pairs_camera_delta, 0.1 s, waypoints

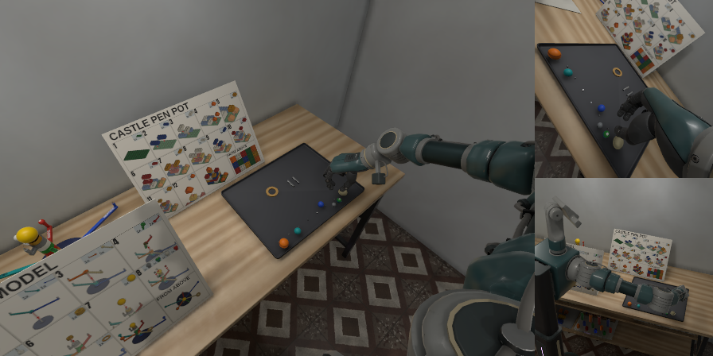R 217 26 795, 1 65 76, -91 -32 28, 16, tips 15 31 125, 23 63 125, 6 62 125, -10 40 66, -21 39 60. Base. Head -24 50. Camera 706, 0 -64 -77

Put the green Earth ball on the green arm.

position x=+13 y=+17 z=+9 rotation rx=-0.1 ry=-1.3 rz=-1.5 grip=+1 thumb thumb_x=+0 thumb_y=+0 thumb_z=+0 index index_x=+0 index_y=+0 index_z=+0 middle middle_x=+0 middle_y=+1 middle_z=-1 ring ring_x=+0 ring_y=+0 ring_z=+0 little little_x=+0 little_y=+0 little_z=+0 | base forward=+0 left=+0 turn_left=+0.0 | head pan=-0.2 tilt=+0.0
